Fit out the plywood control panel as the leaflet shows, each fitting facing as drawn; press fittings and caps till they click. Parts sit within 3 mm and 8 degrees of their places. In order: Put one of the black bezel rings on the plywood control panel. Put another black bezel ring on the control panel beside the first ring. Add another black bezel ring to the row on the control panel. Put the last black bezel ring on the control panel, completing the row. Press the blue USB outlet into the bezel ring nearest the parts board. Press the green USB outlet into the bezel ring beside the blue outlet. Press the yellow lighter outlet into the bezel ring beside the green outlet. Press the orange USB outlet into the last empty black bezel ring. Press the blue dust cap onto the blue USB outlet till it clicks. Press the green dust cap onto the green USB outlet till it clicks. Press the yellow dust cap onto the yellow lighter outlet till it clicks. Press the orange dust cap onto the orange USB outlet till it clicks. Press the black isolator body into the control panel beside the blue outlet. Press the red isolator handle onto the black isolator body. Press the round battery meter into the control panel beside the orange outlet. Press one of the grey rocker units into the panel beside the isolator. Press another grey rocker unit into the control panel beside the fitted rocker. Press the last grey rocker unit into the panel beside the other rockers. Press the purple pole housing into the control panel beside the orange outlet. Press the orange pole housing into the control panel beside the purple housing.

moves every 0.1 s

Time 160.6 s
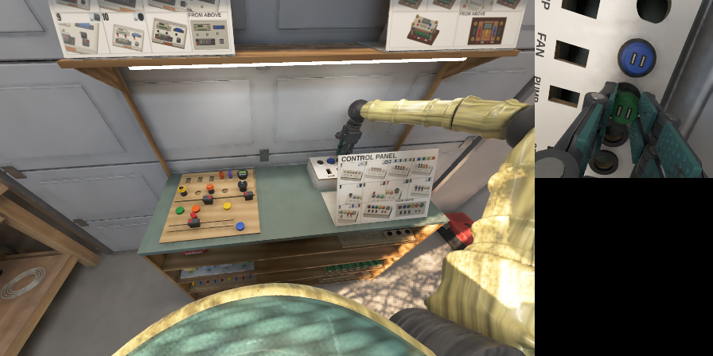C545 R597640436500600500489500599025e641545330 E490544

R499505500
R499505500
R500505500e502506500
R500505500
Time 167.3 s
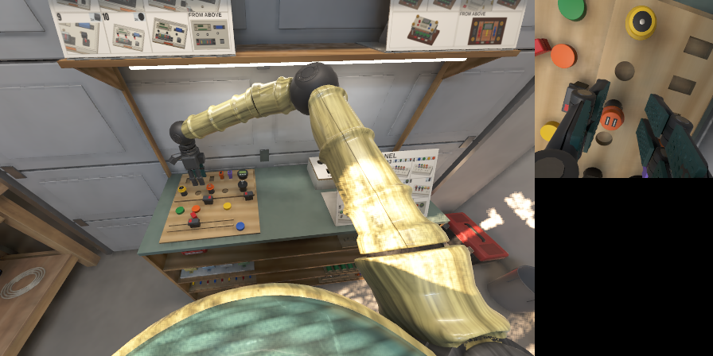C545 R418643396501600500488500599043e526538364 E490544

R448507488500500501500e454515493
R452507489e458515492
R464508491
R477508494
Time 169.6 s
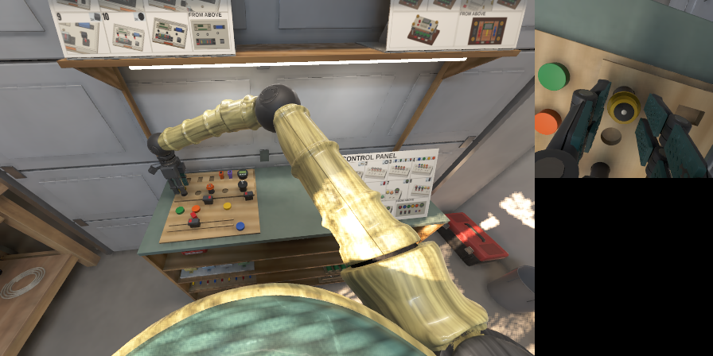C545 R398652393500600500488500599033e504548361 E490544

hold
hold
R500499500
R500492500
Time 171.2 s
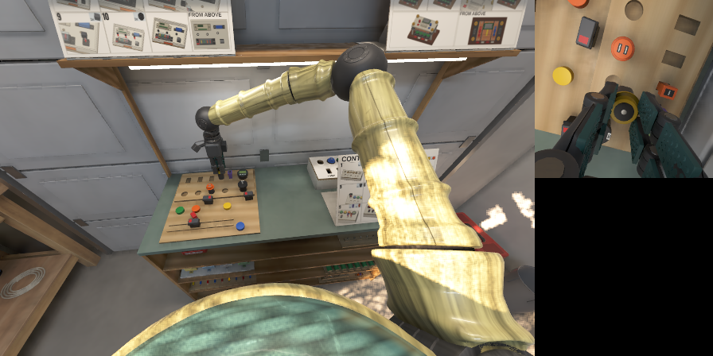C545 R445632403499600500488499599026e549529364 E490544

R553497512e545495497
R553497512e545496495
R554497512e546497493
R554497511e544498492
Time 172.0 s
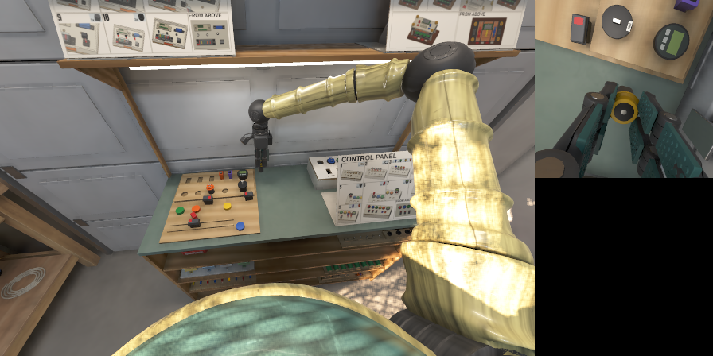C545 R494630413499600500489500599026e588528357 E490544

R553497512e540503486
R553497511e539503485
R553497511e538504484
R553498511e536505484
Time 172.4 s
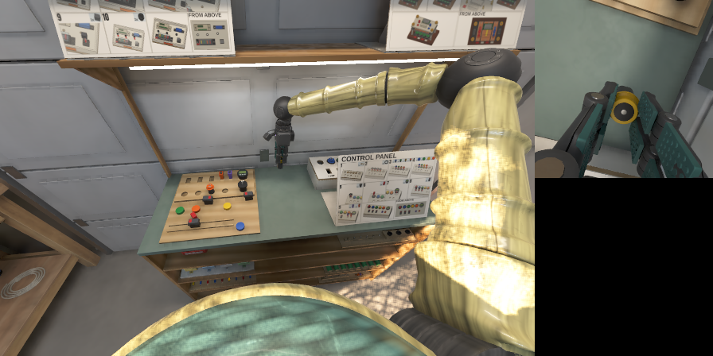C545 R518629418499600500489500599026e606529350 E490544

R553497512e534506484
R553497512e532505483
R553497512e530506483
R552497511e529507483
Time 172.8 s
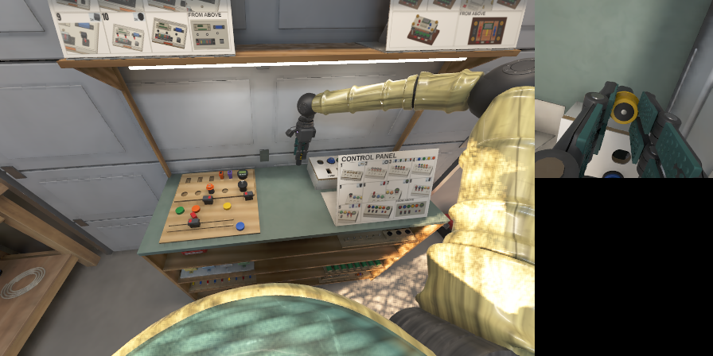C545 R541628423499600500489500599026e620532343 E490544

R552497511e528508483
R553498512e526508483
R553498512e525508483
R553497512e523509484
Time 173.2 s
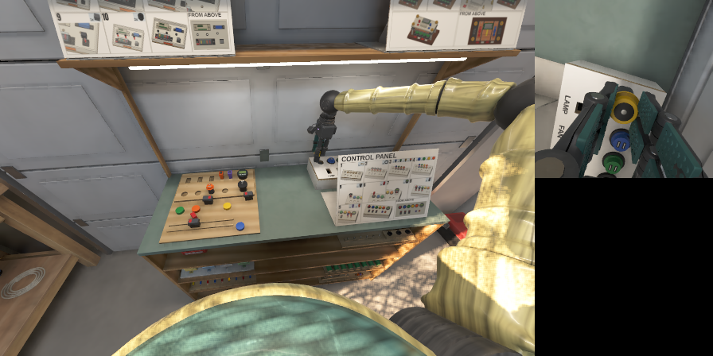C545 R564627427499600500489500599026e632536335 E490544

R553497512
R553498511
R552498511e518509486
R552500511e516511488
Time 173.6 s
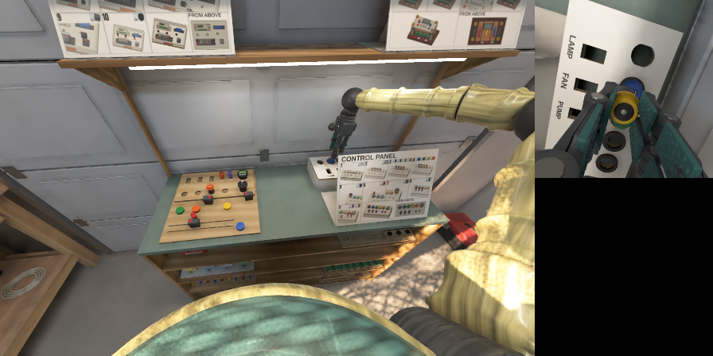C545 R588627432499600500489500599026e640540329 E490544

R552502512e513510490
R550505511e511509491
R544507510e508508494
R530510507e505508497
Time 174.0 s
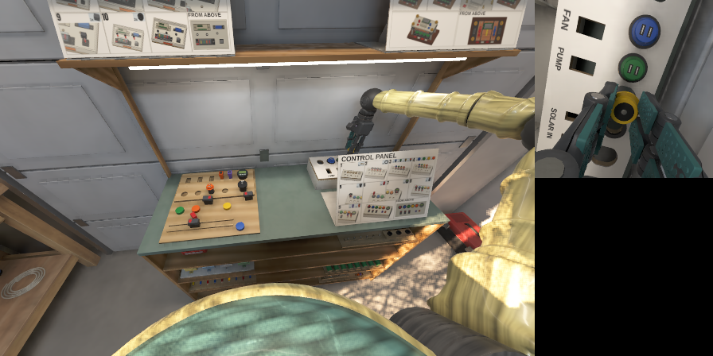C545 R608629436499600499489501599026e645544326 E490544

R515512504
R505508501
R500502500501500500500
hold
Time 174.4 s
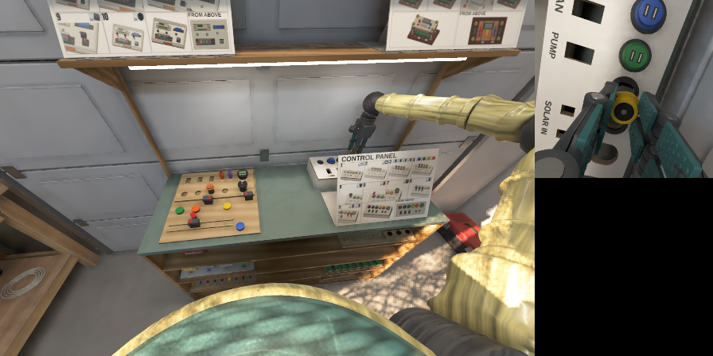C545 R611632437500600500489500599026e646546326 E490544

hold
hold
hold
R498498499
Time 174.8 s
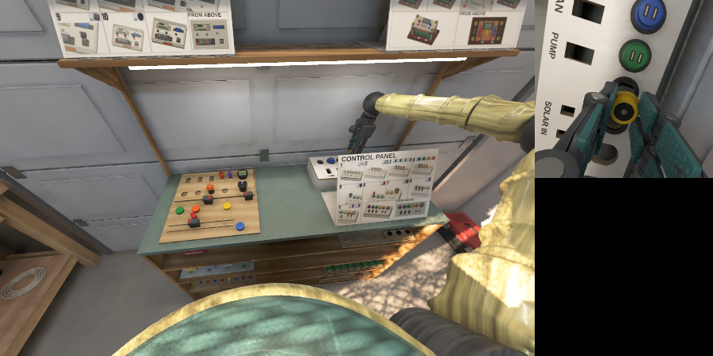C545 R611632437500600500489500599026e646546325 E490544

hold
hold
hold
R499500500
R499501500
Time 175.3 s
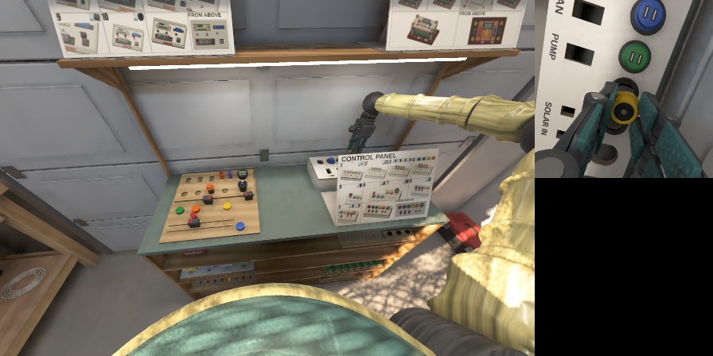C545 R611632437500600500489500599026e646546326 E490544

R499502500500501500500
R499504500
R499505500
R500505499
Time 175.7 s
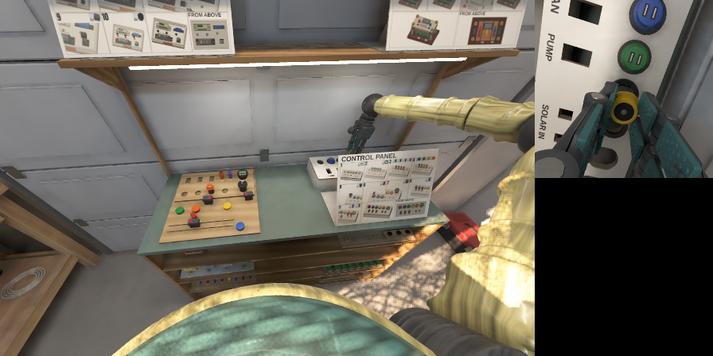C545 R611634437499600500490500600026e645546326 E490544

R500505499
R499505499
R499505500
R499505500
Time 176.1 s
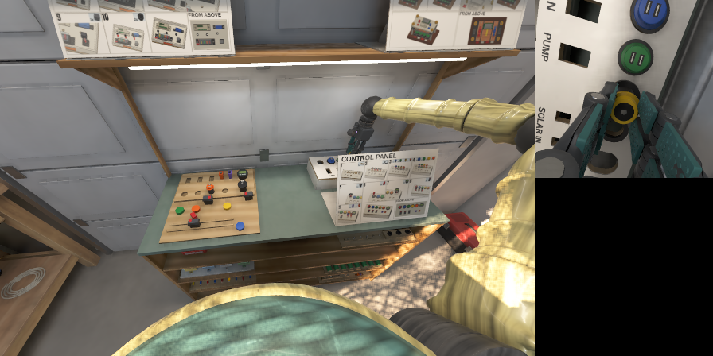C545 R611637437499600500490500600026e645547326 E490544

R499505500
R499505500
R499505500
R499505500
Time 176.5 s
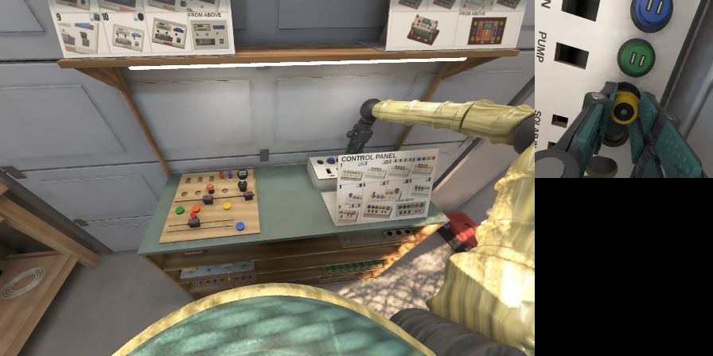C545 R611640437500600500490500600026e645548327 E490544

R499505500
R499505500
R500504500
R500504500
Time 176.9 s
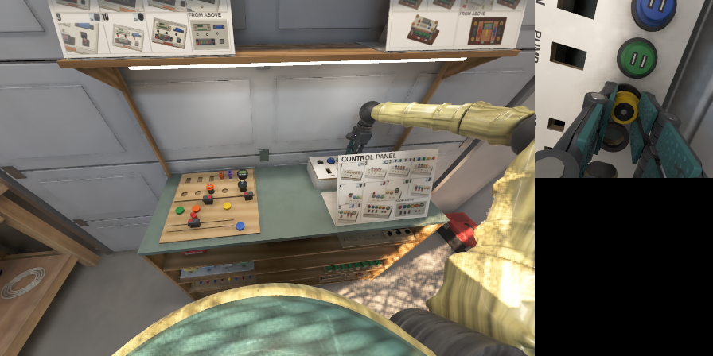C545 R611642437499600500490500600026e645549327 E490544

R499505500
R499506500
R499505500
R499505500
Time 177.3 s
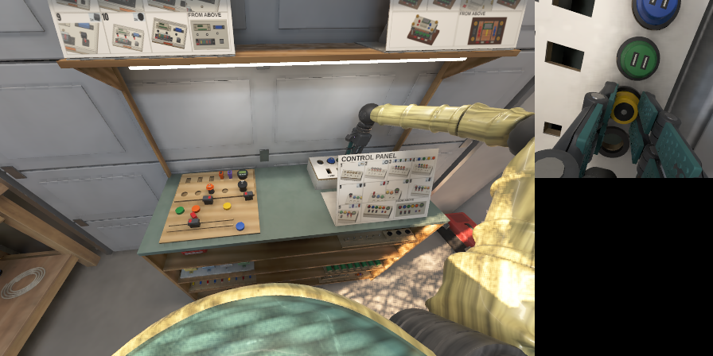C545 R611644437499600500490500600026e644549328 E490544

R499505500
R499507500
R499509500
R500512500e501507501
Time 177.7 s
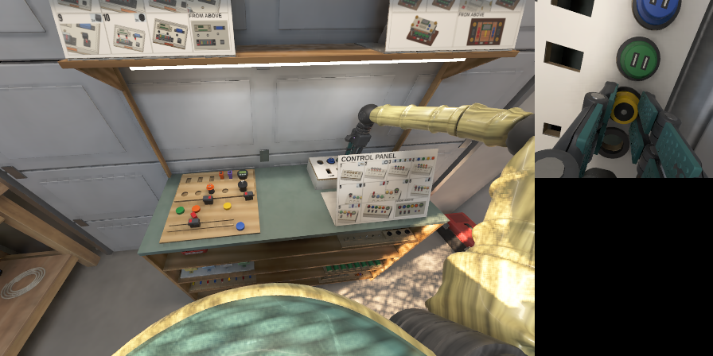C544 R611645438500600500490500600026e644549329 E490544

R500514500e501507501
R500516500e501507501
R500501501e500499500
hold
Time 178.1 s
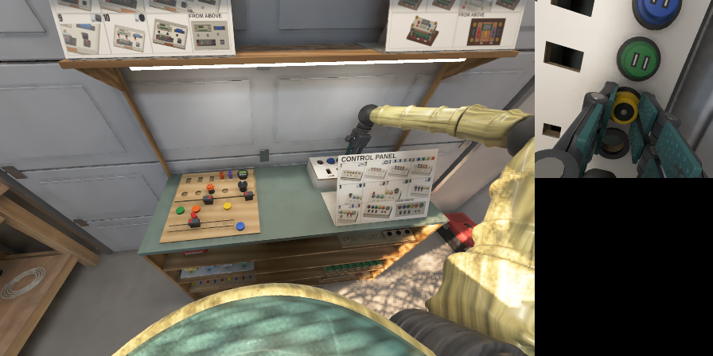C545 R611645437500600500490500600026e645550328 E490544

R499501501
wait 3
R499500500
hold
hold
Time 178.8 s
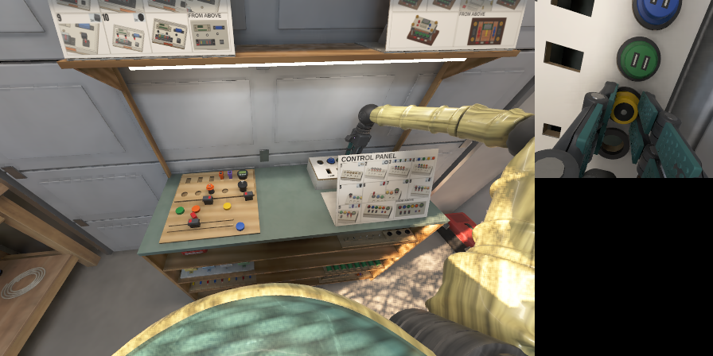C545 R611645437500600500490500600026e645550328 E490544

hold
R499499500
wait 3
R499499500500500500513
hold
hold
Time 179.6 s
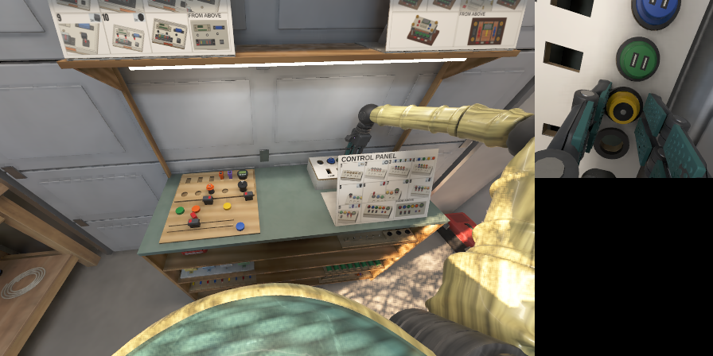C545 R611645437500600500490500600039e645550328 E490544

hold
R500499499
R500493499
R497487499
R486486497
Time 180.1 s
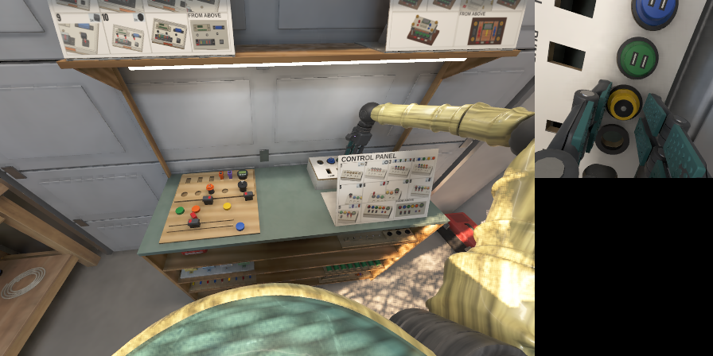C545 R610642437499600500490500600039e645549327 E490544

R474489493
R461491490e494492504
R452494488e491492507
R447496487e488491509
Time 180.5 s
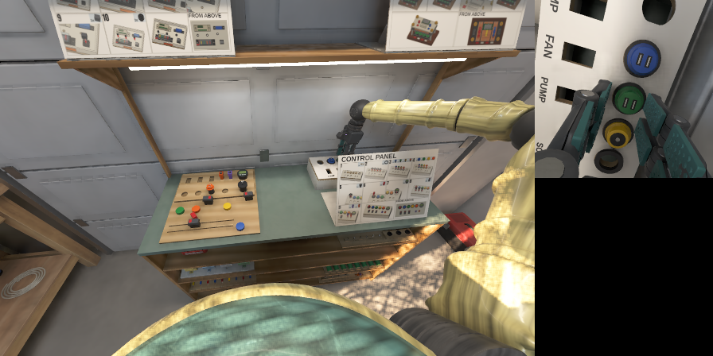C545 R595639434500600500490500600039e642545329 E490544

R446498487500500500504e486491511
R446498487e484491512
R447499487e482490513
R447499487e480492515
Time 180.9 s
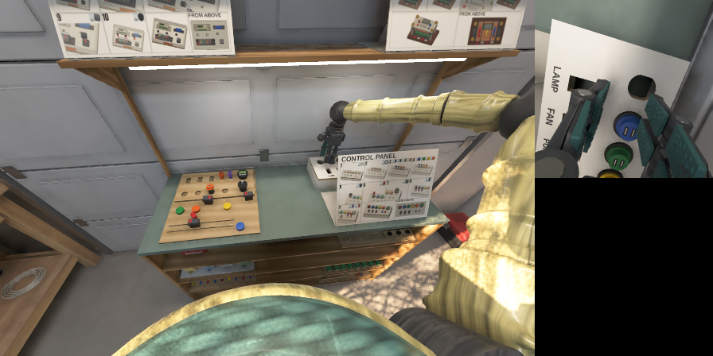C545 R572638429500600501490499600043e635540334 E490544

R447499487e479492515
R447500487e477492516
R446500486e475493517
R446500487e473493517
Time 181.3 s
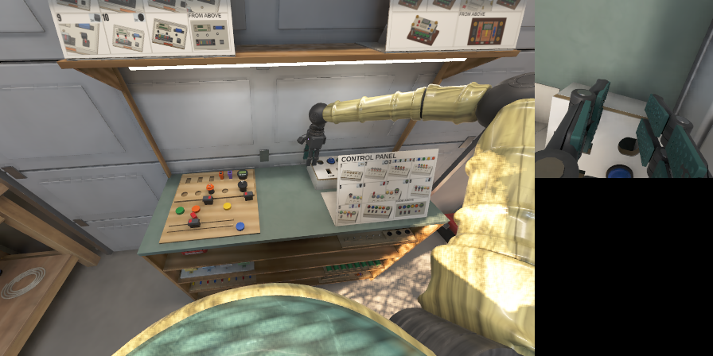C545 R549638423500600501490499600043e625537341 E490544

R447501487e471493517
R447501487e470493517
R447501486499499500500e468494517
R447501487e466495517
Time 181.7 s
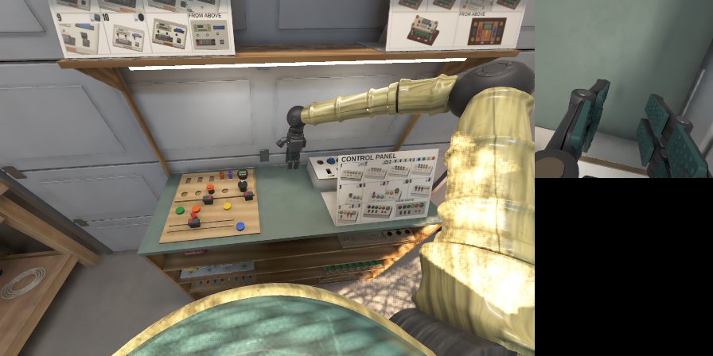C545 R526639418500600500490500599043e612534349 E490544

R447502487e465495516
R447502487e465496515
R447502487e463497515
R447502487e462497514
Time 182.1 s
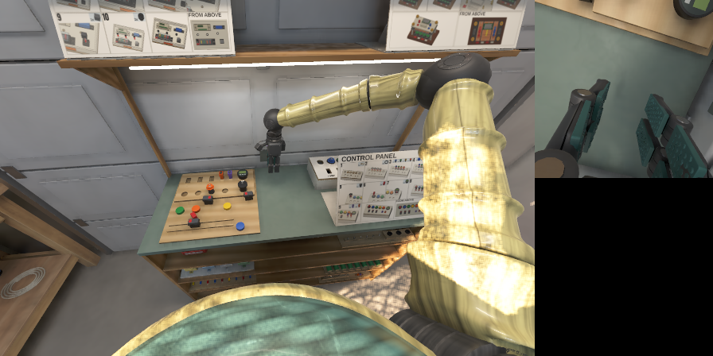C545 R503639413500600500489500599043e596532356 E490544

R447503487e461498513
R447503487e459500512
R447503487e458500511
R447503487e458502510
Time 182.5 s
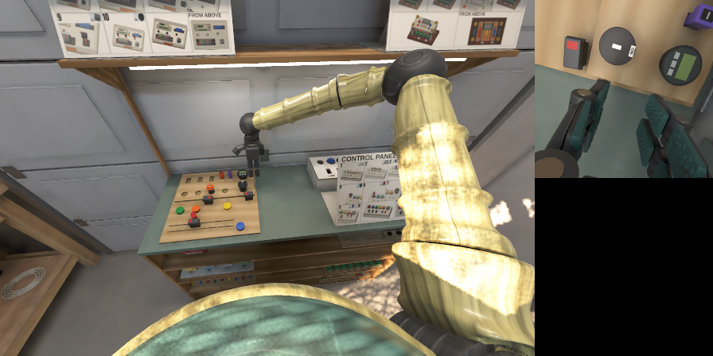C545 R480641408501600500489500599043e578531361 E490544

R447503487e457502508
R447504487e456503507
R447504487e456505506
R447505487e455507505
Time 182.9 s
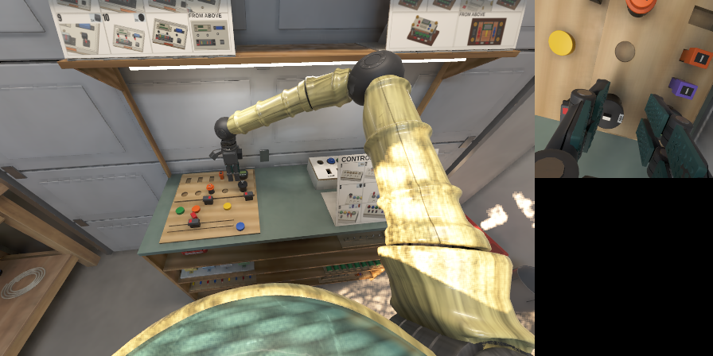C545 R460642403500600500489500599043e558533365 E490544

R448506487e455507503
R451507488e457509502
R455508489e461509500
R467508492e470508500
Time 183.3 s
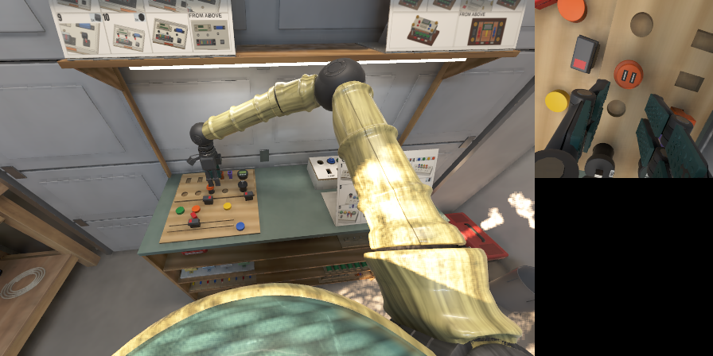C545 R436646398501600500489500599043e539536366 E490544

R480507495
R491504497
hold
R500500500
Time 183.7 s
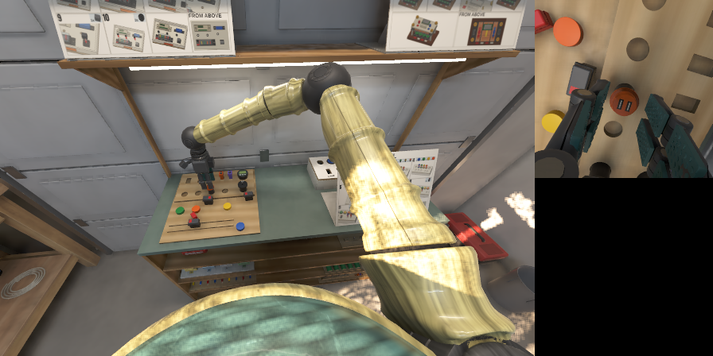C545 R430648396500600500489500599043e534538366 E490544

hold
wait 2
R501500500
R502500500
hold
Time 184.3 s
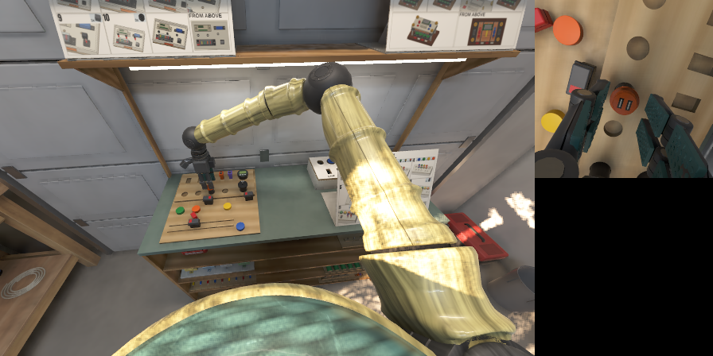C545 R431648396500600500489500599043e534538366 E490544

hold
hold
R499506500
R499512500500499500500
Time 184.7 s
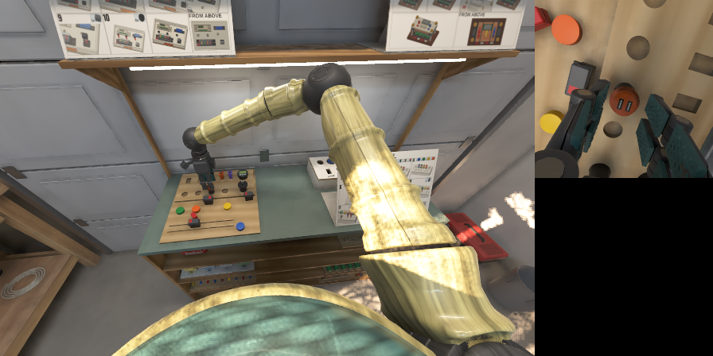C545 R431650396500600500489500599043e534538366 E490544

R499513500
R499508501
R500504500
hold
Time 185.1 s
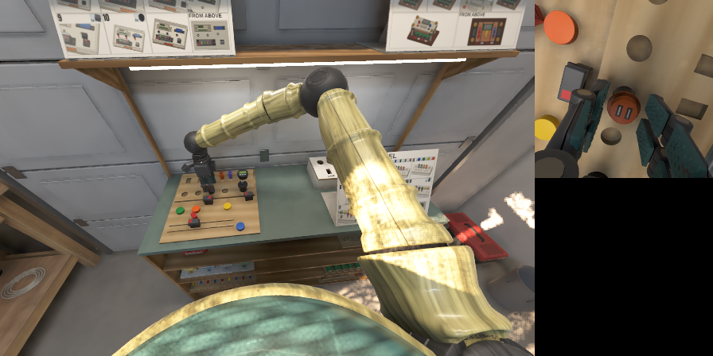C545 R430653396500600500488500599043e533540366 E490544

hold
R500499500500500500472
hold
hold
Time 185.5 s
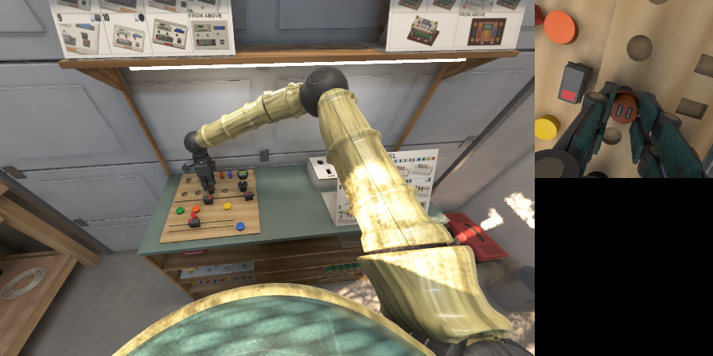C545 R430653396500600500488500599026e533540366 E490544

hold
R500499500
R500491500e503498500
R501482500e506494499
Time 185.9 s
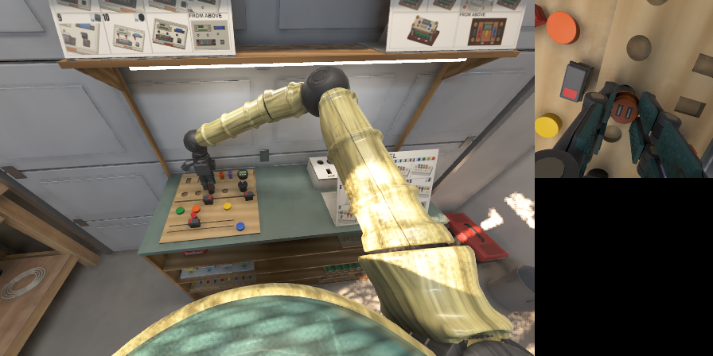C545 R431650396500600500488500599026e534540366 E490544

R506474501
R515471503
R530472506
R544477510e542485497
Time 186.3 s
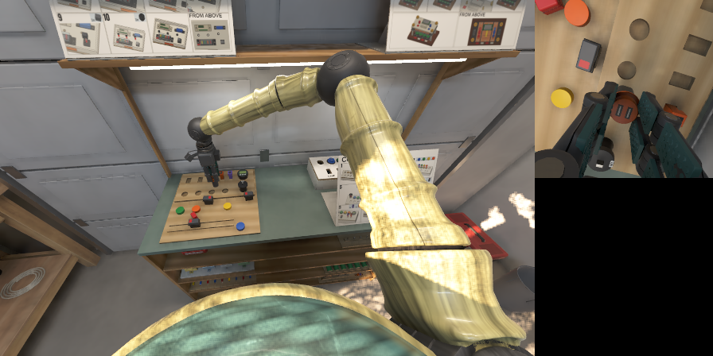C545 R440639398500600501488499599026e542532365 E490544

R552483512e549491498
R554488512e549492496
R554492512e547493495
R554493512e545496494
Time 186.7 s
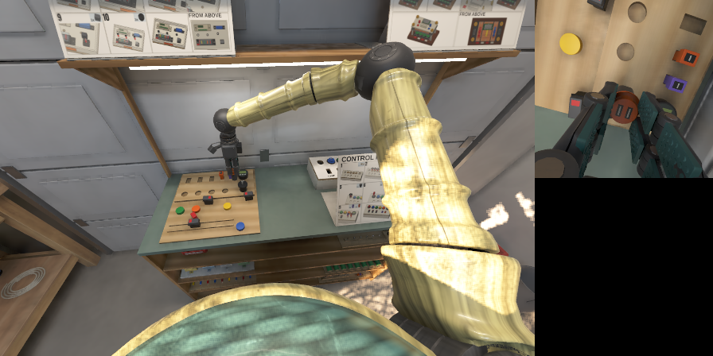C545 R460634403499600500488500599026e563528363 E490544

R554494513e546497492
R555496513e545499491
R555496512e544499489
R554495512e543500488
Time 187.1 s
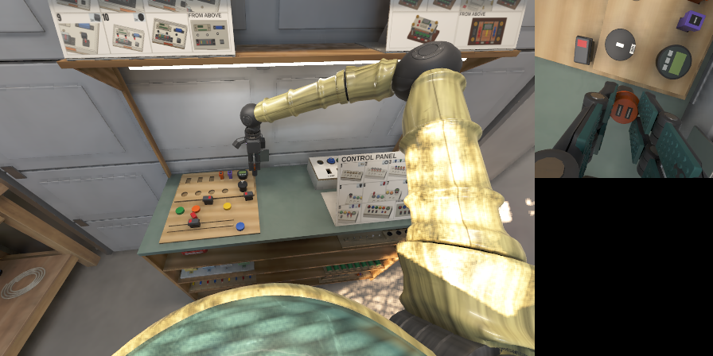C545 R487632408499600500488500599026e583527358 E490544

R554496512e542502487
R555497513500501499500e541503486
R554497513e540504485
R554497513e538504484
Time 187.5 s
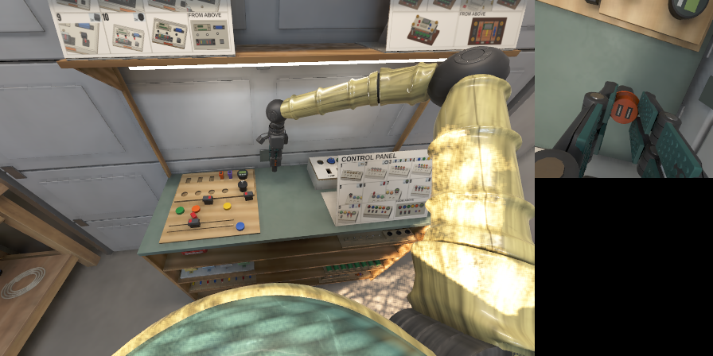C545 R511630414500600500489500599026e602529352 E490544

R554497512e537504483
R554497512e535505483
R554497512e534506482
R554497512e533508482
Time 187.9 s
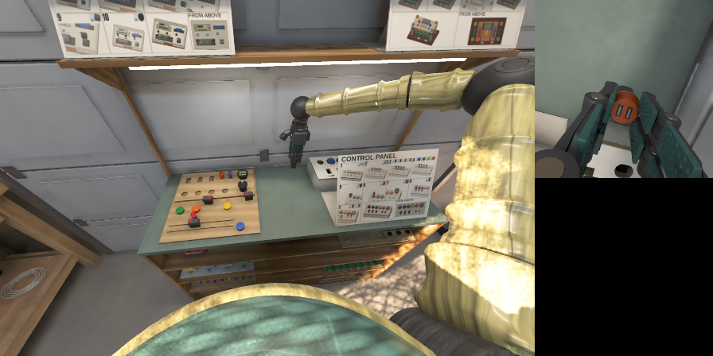C545 R535629419500600500489500599026e617531344 E490544

R554496513e531508482
R554497513e528507482
R554497512e527508482
R554497512e525507482
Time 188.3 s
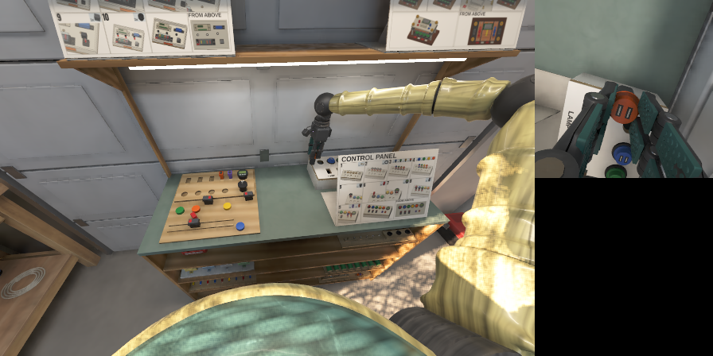C545 R559628424500600500489500599026e630535336 E490544

R554496512e523508483
R553497513e521509484
R553497513e519509485
R554498512
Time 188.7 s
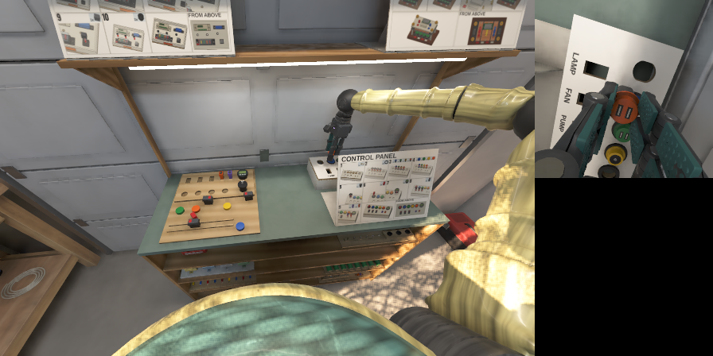C545 R579627429500600499489501599026e639539329 E490544

R555498512
R554498512
R553499513501501500500e513510490
R553501513e511512493
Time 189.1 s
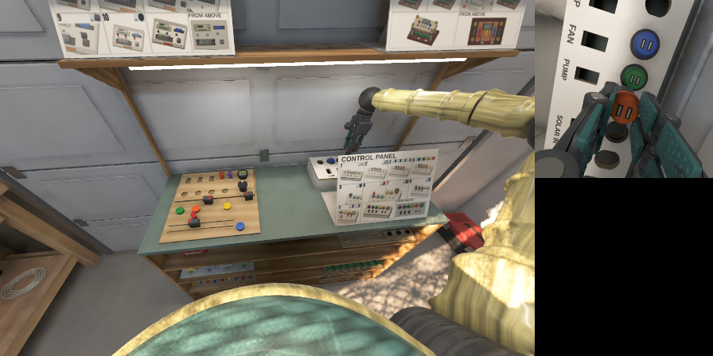C545 R603627434499600499490500599026e645543325 E490544

R551504512e508511495
R546507510e505510498
R531511507
R516512503
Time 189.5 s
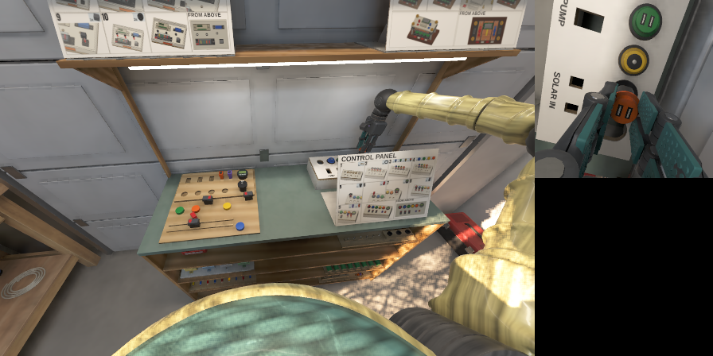C545 R623631438499600500490500600026e648547323 E490544

R505508501
hold
hold
hold
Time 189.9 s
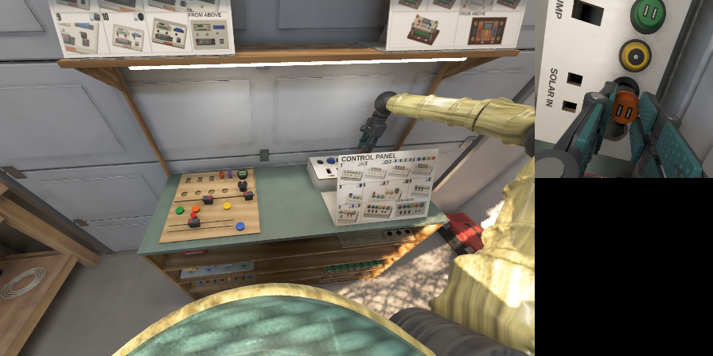C545 R624632438500600500490500600026e648548324 E490544

hold
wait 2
R498498499
hold
hold
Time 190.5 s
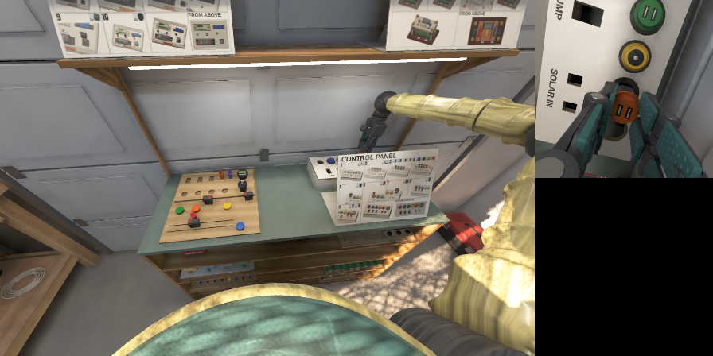C545 R624632438500600500490500600026e648548323 E490544

R499500500
hold
R499500500
R499502500500499500500
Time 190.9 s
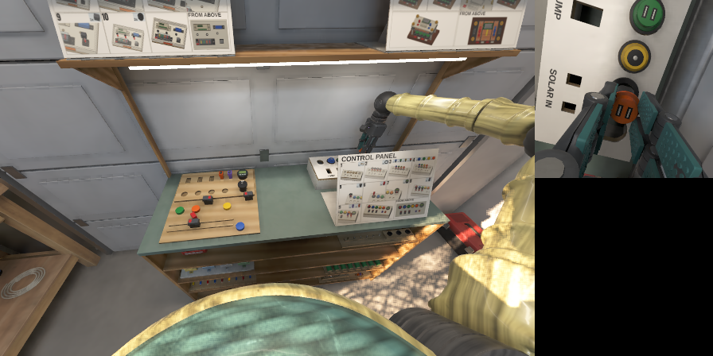C545 R624633438500600500490500599026e648548324 E490544

R499504500
R500505500
R500504499
R499504499
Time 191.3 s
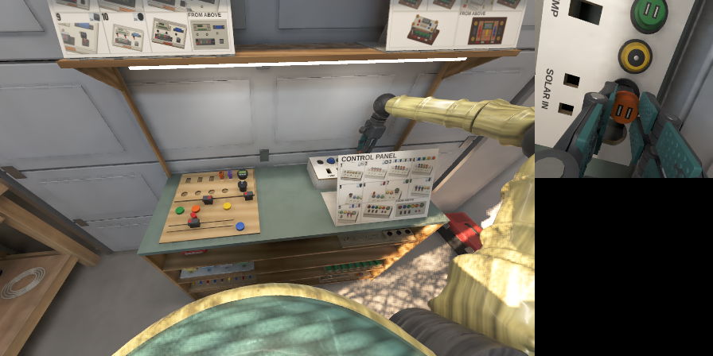C545 R624635438500600500489500599026e647548324 E490544

R499505499
R499505500
R499505500
R499505500
